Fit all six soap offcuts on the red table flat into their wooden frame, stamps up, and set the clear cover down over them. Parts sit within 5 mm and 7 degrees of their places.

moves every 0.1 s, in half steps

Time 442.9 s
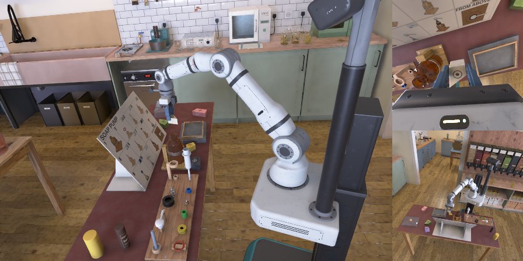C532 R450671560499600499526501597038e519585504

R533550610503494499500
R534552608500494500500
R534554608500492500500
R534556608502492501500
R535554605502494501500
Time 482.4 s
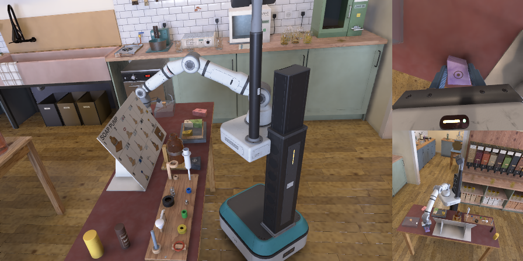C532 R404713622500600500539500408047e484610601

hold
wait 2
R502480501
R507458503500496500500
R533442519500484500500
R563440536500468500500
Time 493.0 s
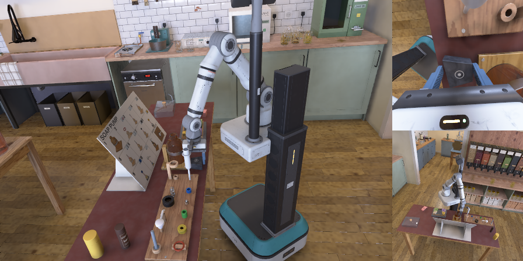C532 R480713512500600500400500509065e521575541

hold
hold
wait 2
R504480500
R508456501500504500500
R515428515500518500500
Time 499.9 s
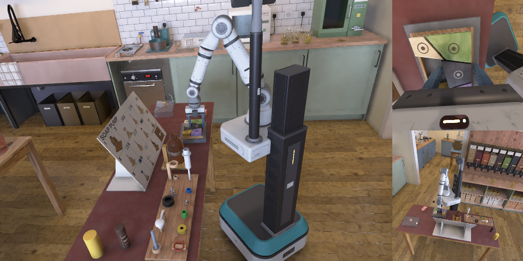C532 R481707594500600500600500495067e525565586

R500464504500498500500
R504446526500486500500
R506440553500470500500
R508452578500456500500
R508468593500448500500
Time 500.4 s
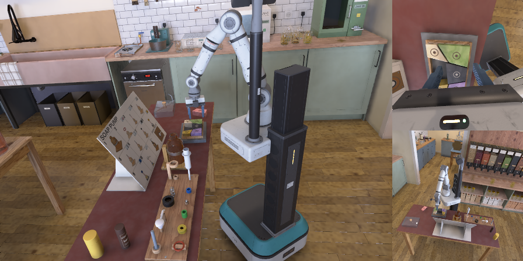C532 R482695604499600500599501515067e536561588

R507480599501444498500
R509486600501442498500
R509496600501442498500
R509504600502442501500
R508510602502442501500
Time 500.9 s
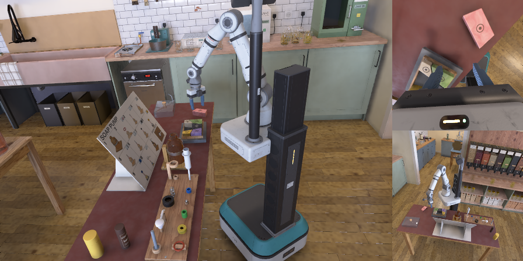C532 R485692630500600499578501562067e537562598

R507516599500444500500
R507524595501446498500
R505532583503452499500
R505538554502468501500
R503538523502486501500
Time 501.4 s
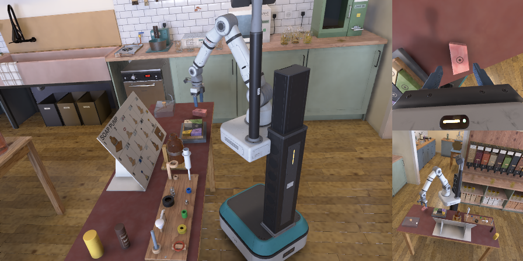C532 R486699652500600499545501589067e532569612

R500524504
hold
R501500498500500500500
hold
R500500500
hold
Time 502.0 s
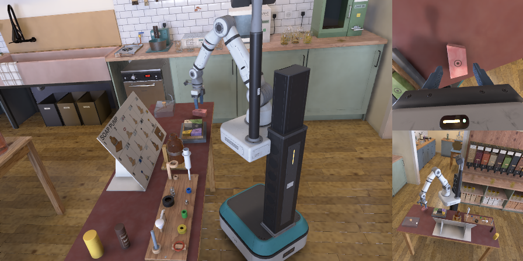C532 R486702653500600500543500590067e530570614

R500510500
R500522500
R500532500500498500500
R500536500
R500530500
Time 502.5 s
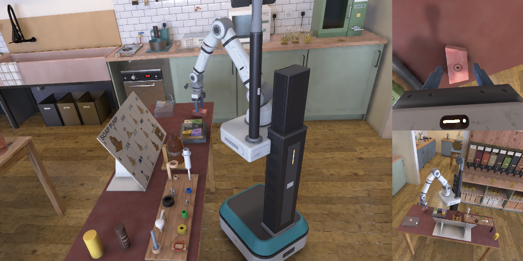C532 R486709653500600500543500590067e527573617

R500522500
R500510500
R500504500
hold
R500500500500500500475
hold
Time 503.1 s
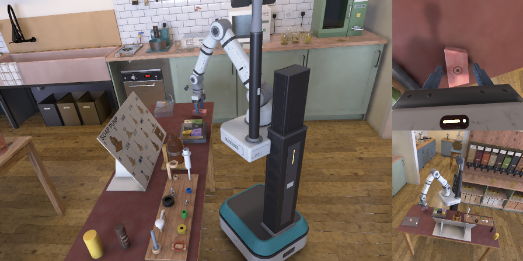C532 R486711653500600500543500590066e525575618

hold
hold
hold
hold
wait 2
R500482500
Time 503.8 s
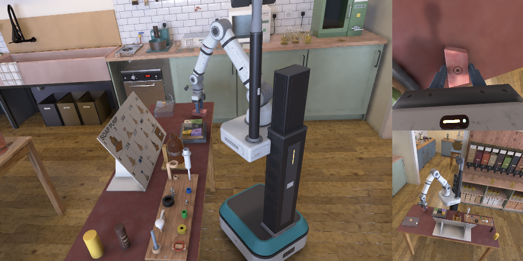C532 R486711653500600500543500590048e525575618

R500462496500502500500
R494442473500514500500
R484434445500528500500
R475436422500542500500
R472446405500550500500
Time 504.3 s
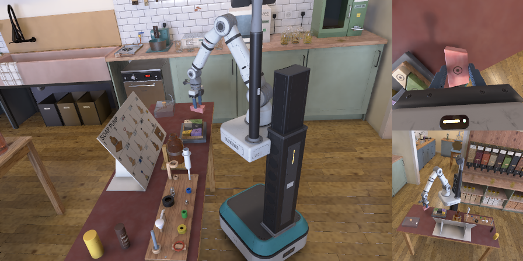C532 R483697643500600500559500581048e531567607

R470456398500554500500
R469464395500556500500
R467474394498556499500
R467482396497556501500
R467490396499556502500
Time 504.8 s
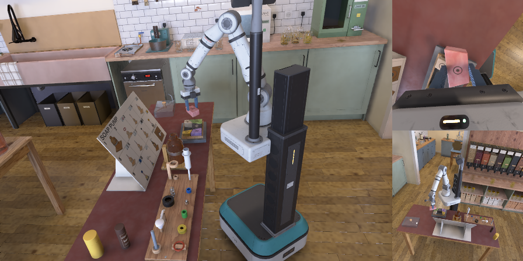C532 R476689618500600500588499547048e534562592

R468496397500556500500
R470506402498552499500
R472516414497546501500
R483528445499530502500
R492534477500514500500
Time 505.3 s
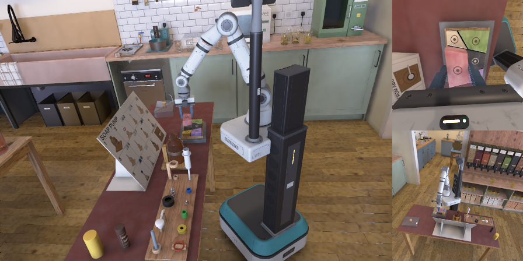C532 R468691593500600500600500501048e530563584

R498526495
hold
hold
hold
R499500502
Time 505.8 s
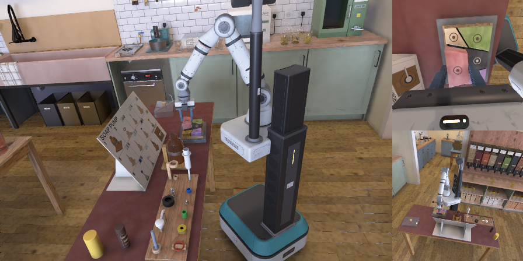C532 R468695592500600500600500499048e527564584

R499504502499500502500
R499508502
R501510503
R499510502
R500508500
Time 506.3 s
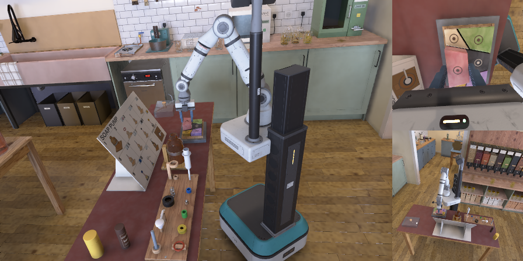C532 R468697593500600500600500499048e526565584

R500508500
R500510500
R500510500
R500510500
R500510500
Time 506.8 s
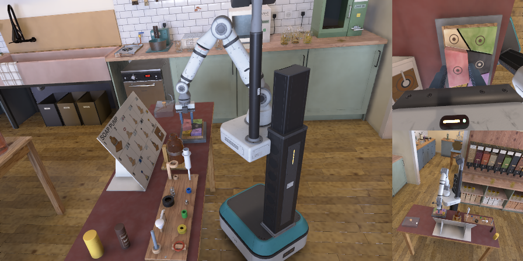C532 R468699593499600500600501499048e524566585

R500510500
R500510500
R500510500
R500510500
R500510500
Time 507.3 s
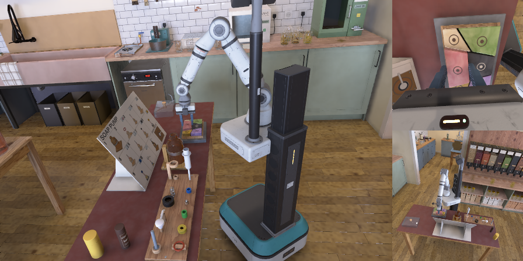C532 R468702593499600500600501499048e521567585

R500508500
R500504500
hold
hold
R501500498500498500510
R501500498500498500507
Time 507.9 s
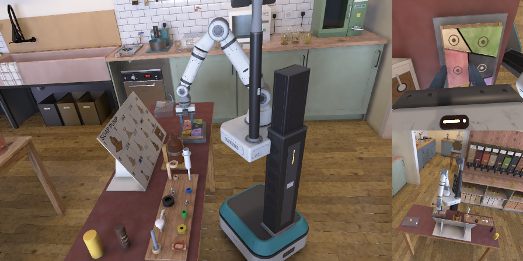C532 R468704593499600500600501499048e520568585

hold
hold
R502496501
R502480501
R498462506499504502500
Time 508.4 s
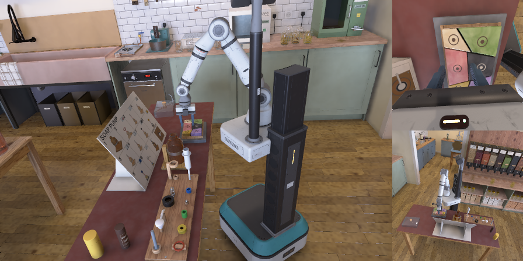C532 R468702593499600500600501500055e522567585

R486446527499514502500
R472438553498528499490
R459444578499542497500
R450456594501550498500
R446466603501554498500
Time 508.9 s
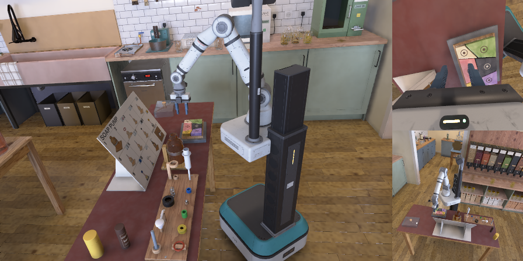C532 R461689605499600499597500477045e526566590

R448470606501554498500
R447474608502556501500
R445480607502556501500
R445488607503556499500
R443494606501556498500
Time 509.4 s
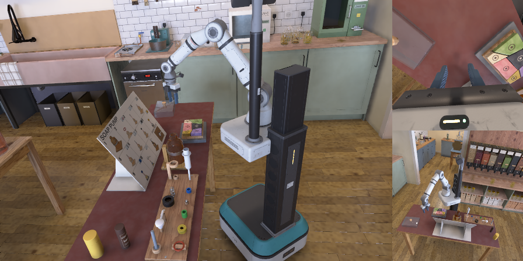C532 R447683634500600499573500432045e517574603

R443500606500558500500
R445506607502558501500
R445512607502556501500
R446516605502556501500
R448522600502552501500
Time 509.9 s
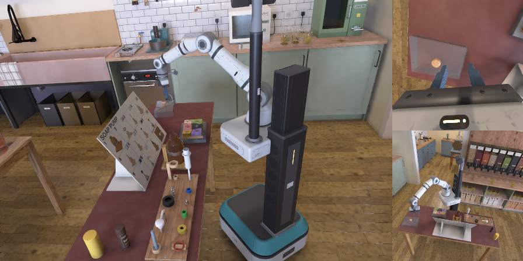C532 R432684662500600499529499404045e504592619

R455526589502546501500
R469534556502530501500
R485536524501514503500
R496522505
hold
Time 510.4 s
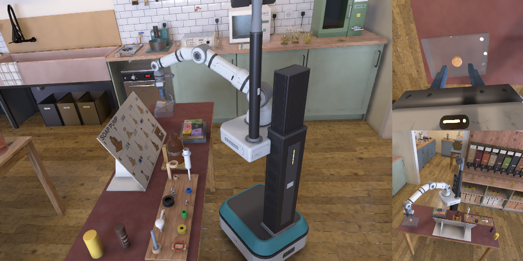C532 R424692678500600500500500400045e498607628

hold
hold
hold
R501500498
R499508497
R498522499
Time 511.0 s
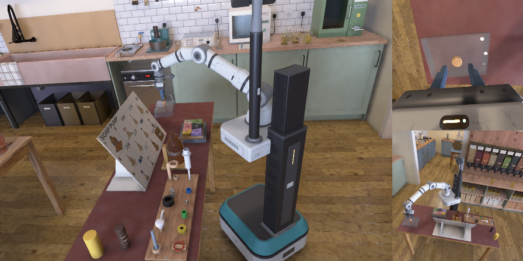C532 R423693678499600500500500400045e498607628

R497536501
R499548502
R500546500
R500536500
R500522500
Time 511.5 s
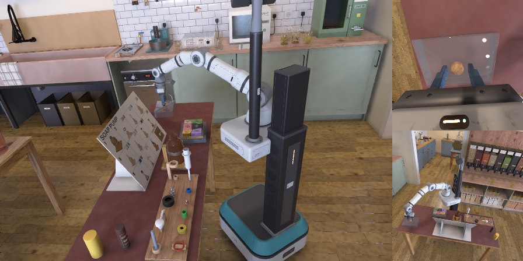C532 R423704678500600500500500400045e496612629

hold
hold
R500498500500500500476
hold
hold
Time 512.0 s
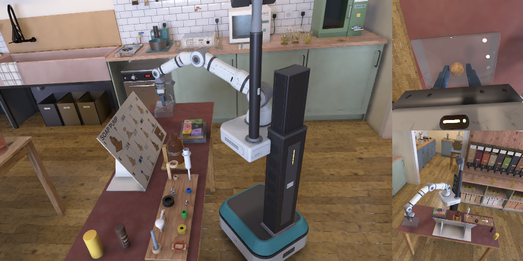C532 R423705678500600500500500400032e495612629

hold
hold
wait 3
R501480498
R502458494500496500500
R512444477500480500500
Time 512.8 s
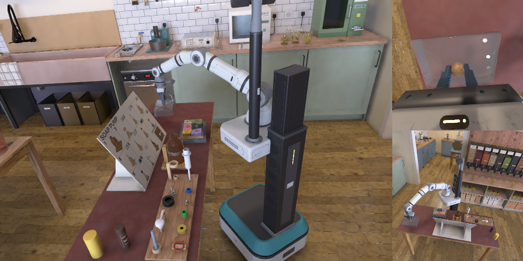C532 R423702678500600500501500400028e496610628

R525444458500460500500
R532452446500446500500
R536464442500440500500
R536472442500440500500
R536472442500440500500
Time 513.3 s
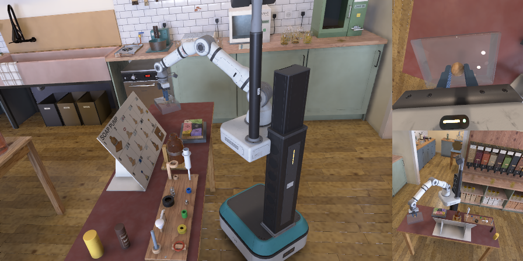C532 R430691666499600500542500409028e504592619

R537472440500438500500
R537474440501438498500
R536478442499440497500
R536480442498440499500
R536482442498440499500
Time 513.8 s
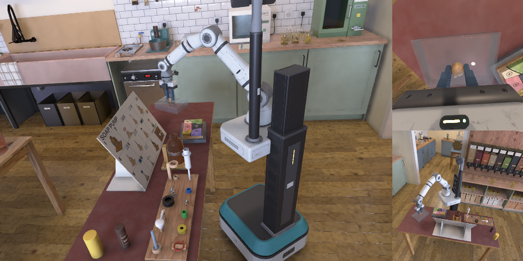C532 R441684649500600500587500451028e512579610

R537482440500440500500
R534484441500440500500
R536486442500438500500
R536488442498438499500
R537492440498440499500
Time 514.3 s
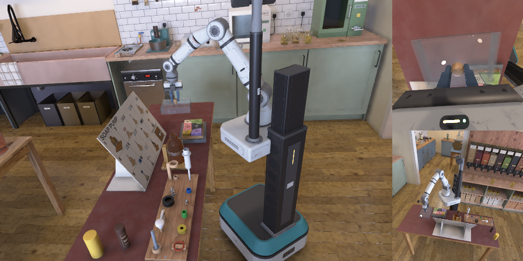C532 R449681635500600500600500500028e521570600

R535494439500440500500
R536494442500440500500
R536496442500440500500
R536498442500440500500
R534500441500438500500
